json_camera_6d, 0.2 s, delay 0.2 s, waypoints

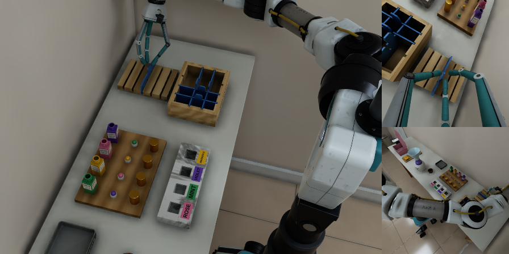R -148 -229 1571, -17 89 43, -96 -25 14, 20, tips 0 -17 199, 14 8 199, -14 8 199. Base. Camera 1202, 5 -61 -79
{"arm": {"position": [-0.148, -0.229, 1.571], "rotation": [-0.228, 0.386, -0.894, -0.959, -0.248, 0.137], "gripper": 0.020, "thumb": [0.000, -0.017, 0.199], "index": [0.014, 0.008, 0.199], "middle": [-0.014, 0.008, 0.199]}, "base": [0.000, 0.000, 0.000]}

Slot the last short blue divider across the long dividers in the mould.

{"arm": {"position": [-0.148, -0.226, 1.574], "rotation": [-0.227, 0.386, -0.894, -0.959, -0.247, 0.137], "gripper": 0.020, "thumb": [0.000, -0.016, 0.199], "index": [0.014, 0.009, 0.199], "middle": [-0.014, 0.008, 0.199]}, "base": [0.000, 0.001, 0.000]}
